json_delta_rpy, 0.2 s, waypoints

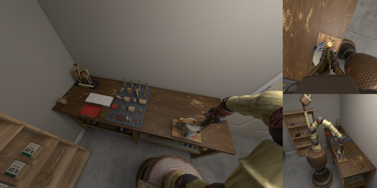R 442 -171 1038, 0 -1 -100, -93 -38 1, 0. Base. Head 16 52. Camera 44 211 1767, 59 16 -79, 27 -96 0

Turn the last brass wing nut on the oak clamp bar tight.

{"arm": {"position": {"x": 40.5, "y": -33.0, "z": 5.5}, "rotation": {"roll": 0.4, "pitch": -0.3, "yaw": 0.1}}, "base": {"forward": 0.3, "left": 0.0, "turn_left": 0.0}}
